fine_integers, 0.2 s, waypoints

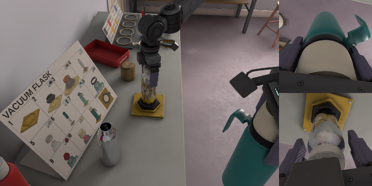R 307 -284 163, 0 0 -100, -55 -83 0, 80. L 545 149 394, 0 0 -100, -85 -53 0, 79. Base. Camera 883 125 738, -57 -45 -68, -62 78 0
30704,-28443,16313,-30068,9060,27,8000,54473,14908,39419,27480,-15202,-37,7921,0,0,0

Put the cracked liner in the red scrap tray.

30743,-28477,15120,-30076,9060,-48,8000,54521,14930,39516,27540,-15119,-8,7200,29,33,11
